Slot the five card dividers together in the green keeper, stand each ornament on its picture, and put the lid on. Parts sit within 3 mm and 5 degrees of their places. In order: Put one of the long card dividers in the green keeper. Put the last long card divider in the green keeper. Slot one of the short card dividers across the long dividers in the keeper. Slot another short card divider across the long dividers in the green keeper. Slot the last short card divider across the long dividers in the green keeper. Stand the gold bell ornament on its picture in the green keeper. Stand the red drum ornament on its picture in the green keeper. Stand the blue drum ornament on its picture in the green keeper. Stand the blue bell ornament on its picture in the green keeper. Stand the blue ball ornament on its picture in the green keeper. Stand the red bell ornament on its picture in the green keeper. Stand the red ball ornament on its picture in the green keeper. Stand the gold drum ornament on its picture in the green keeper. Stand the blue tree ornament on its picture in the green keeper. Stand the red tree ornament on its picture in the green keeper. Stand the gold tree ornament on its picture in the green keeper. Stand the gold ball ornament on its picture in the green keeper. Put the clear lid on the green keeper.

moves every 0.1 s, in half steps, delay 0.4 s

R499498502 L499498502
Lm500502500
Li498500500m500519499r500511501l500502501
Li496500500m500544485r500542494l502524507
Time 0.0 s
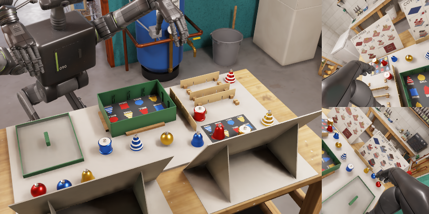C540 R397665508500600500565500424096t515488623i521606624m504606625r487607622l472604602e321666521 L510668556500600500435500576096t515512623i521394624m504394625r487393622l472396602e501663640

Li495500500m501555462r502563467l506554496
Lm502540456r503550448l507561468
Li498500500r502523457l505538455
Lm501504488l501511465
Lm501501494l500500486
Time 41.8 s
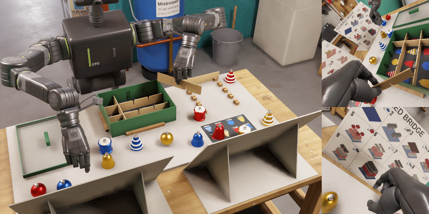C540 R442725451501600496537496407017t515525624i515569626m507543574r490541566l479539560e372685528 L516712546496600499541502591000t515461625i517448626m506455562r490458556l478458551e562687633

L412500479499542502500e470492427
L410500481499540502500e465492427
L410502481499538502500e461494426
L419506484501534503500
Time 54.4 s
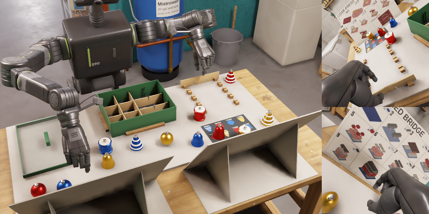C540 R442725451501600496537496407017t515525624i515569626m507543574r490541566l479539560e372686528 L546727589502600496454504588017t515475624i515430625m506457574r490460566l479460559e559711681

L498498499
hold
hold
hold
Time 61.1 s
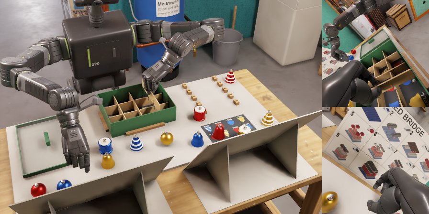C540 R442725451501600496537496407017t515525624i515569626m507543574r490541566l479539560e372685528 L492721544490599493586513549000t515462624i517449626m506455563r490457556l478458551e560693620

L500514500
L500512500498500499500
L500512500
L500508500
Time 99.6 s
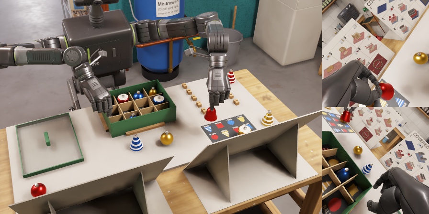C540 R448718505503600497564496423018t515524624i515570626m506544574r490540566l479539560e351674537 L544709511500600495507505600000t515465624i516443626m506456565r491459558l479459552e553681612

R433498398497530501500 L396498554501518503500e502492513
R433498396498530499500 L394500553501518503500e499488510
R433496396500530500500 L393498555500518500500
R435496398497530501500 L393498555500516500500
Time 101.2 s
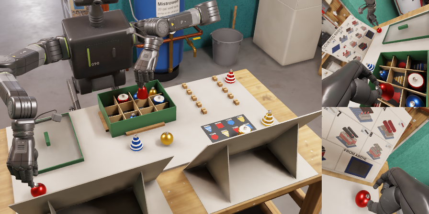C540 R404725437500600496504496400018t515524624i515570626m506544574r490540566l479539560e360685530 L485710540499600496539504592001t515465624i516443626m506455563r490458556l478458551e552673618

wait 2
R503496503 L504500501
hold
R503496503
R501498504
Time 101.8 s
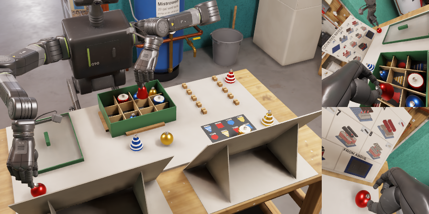C540 R404725437500600495503495400018t515524624i515570626m506544574r490540566l479539560e360685530 L485710540498600496539504592001t515465624i516443626m506455563r490458556l478458551e552673618

R501498504
hold
L501508504
L501526504503500499500
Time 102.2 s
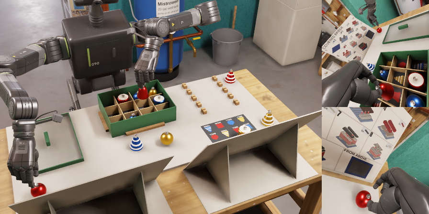C540 R405725437500600495503495400018t515524624i515570626m506544574r490540566l479539560e360685530 L485710540498600496539504592001t515465624i516443626m506455563r490458556l478458551e553673618

L501546503
L501558503
L501558503e508520496
L501552504e504516495
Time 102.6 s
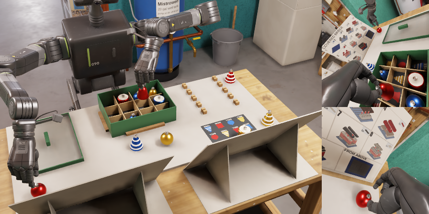C540 R404725437500600495503495400018t515524624i515570626m506544574r490540566l479539560e360685530 L485711540499600496539504592001t515465624i516443626m506455563r490458556l478458551e553674618

L501542503e505514497
L501532503
L499522502
L499516502
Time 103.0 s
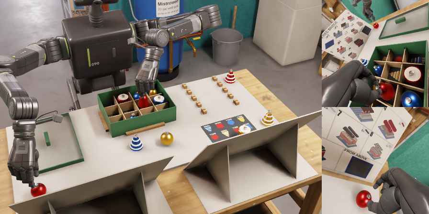C540 R405725437500600495503495400018t515524624i515570626m506544574r490540566l479539560e360685530 L485722540499600497539503592001t515465624i516443626m506455563r490458556l478458551e554677617

L499508502
L501504503
hold
hold
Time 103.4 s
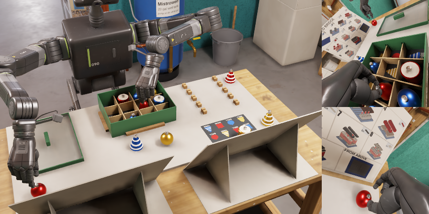C540 R405725437500600495503495400018t515524624i515570626m506544574r490540566l479539560e360686530 L485729540499600497539503592001t515465624i516443626m506455563r490458556l478458551e555680617

R501512503t501503500i500497500 Lt501494498i501507498r500499500
R501524503t501505500i500495500 L499502502t500498499i500502499
R499528502t500505500i500495500 Lt500501500i500499500r500501500
R499520502500502500500t500504500i500494500 Lt500501500r500501500
R501512503t500504500i500494500 L501500503t500502500i500498500
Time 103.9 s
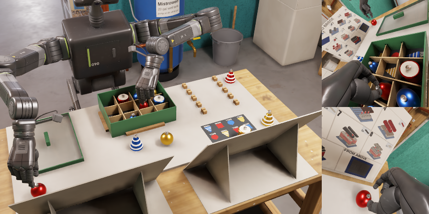C540 R404725437500600495503495400017t515524624i515570626m506544574r490540566l479539560e360686530 L485730540499600497539503592001t515465624i516443626m506455563r490458556l478458551e555680617

R501504503t500504500i500494500 L501494503t500502500i499497500
R501498503t500504500i501494500 L501480503t500506500i499493500m500500502r500500501l500501501
Rt500504500i501494500 L504462501t500512500i499487500r500502503l501502503
Rt500504500i501494500 L525448494497496501500t500515500i499485500m500501507r500501506l501502505
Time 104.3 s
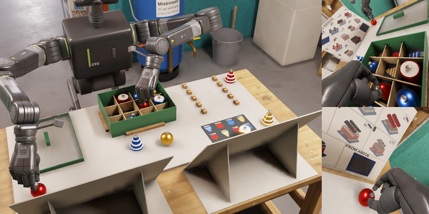C540 R404730437500600496503496400009t515530624i515563626m506544574r490540566l479539560e359687530 L485730540499600497539503592003t515467624i516442626m506455563r490459556l478459551e555680617

Rt500502500i500496499 L554446482496492501500i500488500m500501504r500501504
Rt500506498i501492497m500500498r500500499l500500499 L585460471493488502500m500501507r500500503e517508533
R501496503t501509497i502491496m500500497r500500497l501500497 L603476462491488501500m500500506r500500502l500500502e520518534
R501480503500498500500m500500497 L613490459489486503500r500500502e521526532
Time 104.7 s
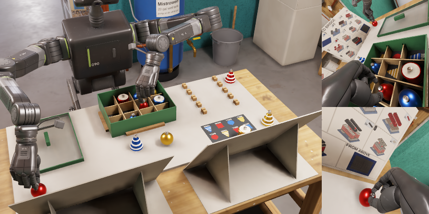C540 R405731437500600496503496400002t515533625i516557626m506544574r490540566l479539560e359688530 L486725540499600497539503592017t515475624i515432626m506455565r490460558l478460553e555679617

R503462505500494500500t501511497i501490497m500500497r500500497l501501497 L615496458489486503500r500500502l500500502e519532525
R506432513500488500500i501490497m500500497r500500497l501500498 L614498460489484503500r500500502e514524521
R512414527500480500500m500500497r500500497l500500498 L612498461487484500500r500500502l501500502
R523406550500474500500m500500497r500500497l500500498e485462518 L614496460487484500500r500500502
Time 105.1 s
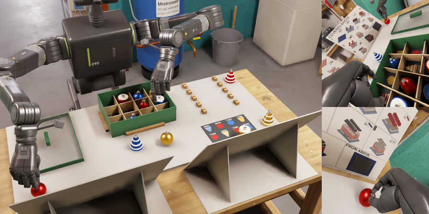C540 R404731437500600496503496400001t515533624i516556626m506544572r490540564l479539558e359687530 L502718534498600492532508594029t515484624i515423626m506457573r490460563l478461557e557680623

R536420571500470500500e473462525 L614496460487484500500
R546444589500468500500m500500497r500501497l500501498 L612498461489484503500
R552464597500466500500 L613500459487482502500
R556482605502466501500m500500497l500501498 L613500457487484502500
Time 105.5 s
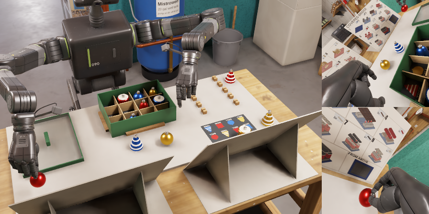C540 R407715442500600496515496401001t515534624i516556626m507544568r490540560l479540554e358682532 L528718524498599483521517596030t515484624i515423626m506456574r490460566l479461559e561687628

R556492605503464499500 L611498459487484500500
R556498605503464499500m500501498r499501499l500501499 L611500459489486501500
R556498605501462498500 L608506460489486501500e492514461
R556498605500462500500 L599514463491488501500
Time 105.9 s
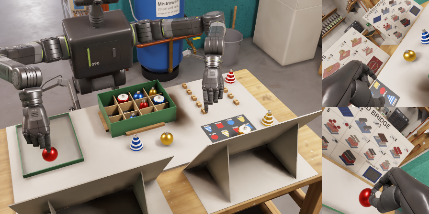C540 R416708457501600495534495406001t515534624i516556626m507544565r490541558l479541553e352678536 L548719516498597476511524597030t515484624i515423626m506456574r490460566l479461560e562690628

R556498605502464501500t502510497r500502499e491494508 L582520470492488499500
R556500605502464501500e498490506 L553524480494492500500
R557498607503464499500 L526524492
R555498607501464498500 L507516498498498499500
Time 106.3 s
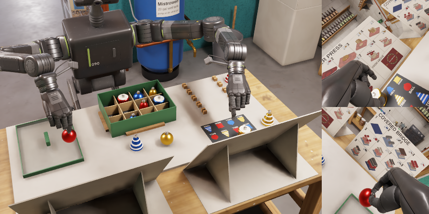C540 R427707478502600496556495417001t515534624i516556626m507545563r490541557l478542551e346678538 L570720507500595470501530595030t515484624i515423626m506456574r490460566l479461560e561694622

R556498605501466498500
R556500605502466501500
R555500602502468501500e527484494
R551502595500472500500
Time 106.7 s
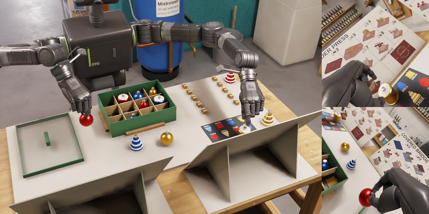C540 R438707498503600497574496433001t515534624i516556626m507545563r490543556l478542551e345676540 L580725504501594467497533594030t515484624i515423626m506456574r490460566l479461560e560697617

R543506582501478498500
R530512556503486499500
R515514532503492499500
R504510514500496500500
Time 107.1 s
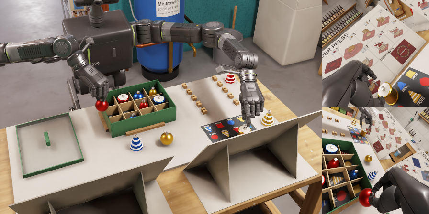C540 R451708521503600497589496454001t515534624i516556626m507545563r490543556l478542551e350673539 L580725503501594466497534594030t515484624i515423626m506456574r490460566l479461560e560698617

hold
L497496503
hold
hold
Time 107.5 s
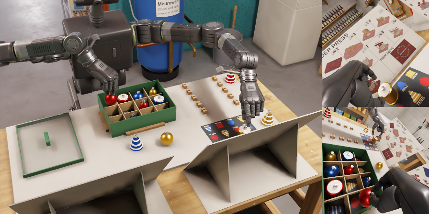C540 R455710529504600498592496460001t515534624i516556626m507545563r490543556l478542551e353673538 L580725503501594466497534594030t515484624i515423626m506456574r490460566l479461560e560698617

hold
hold
R494498498 L496496501
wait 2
L496496501
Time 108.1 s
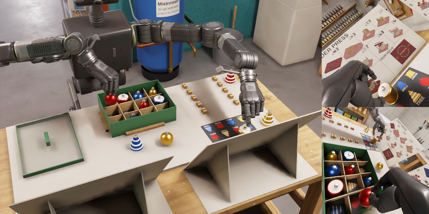C540 R455710529503600498592496460001t515534624i516556626m507545563r490543556l478542551e353673538 L580725504501594466497534594030t515484624i515423626m506456574r490460566l479461560e560698617

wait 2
R499518502502500501500
R500538500
R500556500501498503500e501518490
R498558499e499518491
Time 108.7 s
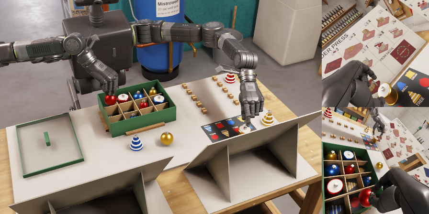C540 R455710528504600498592496460001t515534624i516556626m507545563r490543556l478542551e352674538 L579725503501594466497534594030t515484624i515423626m506456574r490460566l479461560e560697617

R497554501500500500500e496518492
R497550503e501520492
R497538501e500514494
R499526502
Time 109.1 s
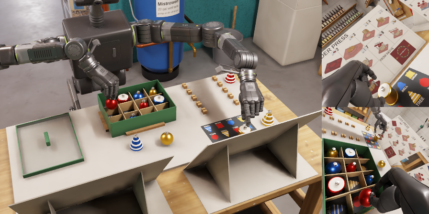C540 R455717528503600499592497461001t515534624i516556626m507545563r490543556l478542551e353676536 L579725503501594466497534594030t515484624i515423626m506456574r490460566l479461560e560697617

R497516501
R497514503
hold
hold
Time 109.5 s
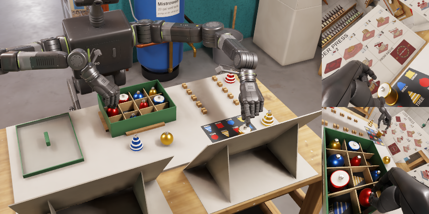C540 R455728528502600499592497461001t515534624i516556626m507545563r490543556l478542551e352679535 L579725503501594466497534594030t515484624i515423626m506456574r490460566l479461560e560697617

hold
Rt501505499i501495499 L497514501t500495500i500506500
R497502501t501500500i500499500 L497528501
Rt500499500i500501500 L497534501t500495500i500506500
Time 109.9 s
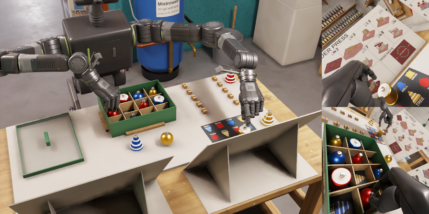C540 R455730528503600499592497461001t515534624i516556626m507545563r490543556l478542551e352680535 L579725503501594466497534594030t515484624i515423626m506456574r490460566l479461560e560697617

Rt500498500i500502500 L497524501t500496500i500506500
R497500501t500498500i500503500 L497514501t500496500i500506500
R497496501t500497500i499503500 L497506501t500496500i500506500
R497482501t500492500i499511499m500498503r500499504l500498502 Lt500496500i500506500
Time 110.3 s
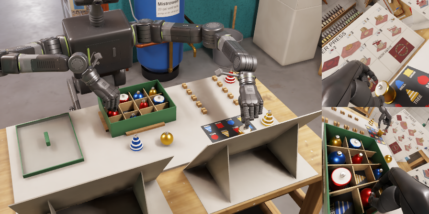C540 R455730528503600499592497461003t515533625i516556626m507545563r490543556l478542551e352680535 L579729503501594466497534594023t515480624i515428626m506456574r490460566l479461560e560699617

R497462501t500489499i499515498m500499504l501498503 Lt500498500i500505499
R494434500500508500500t500494500i499509499m500499507r500498507l501498505 Lt501494499i501509498m500500498r500499498l500500498
R484414499500518500500t500499500m500500506r500500504l500500504 Lt501492498i502510497m500500497r500500497
R462410494498528499500t500502500i500499501m500500506r500501503l500500502e477460530 Lt501489498i502512497m500500497r500500497l501500497
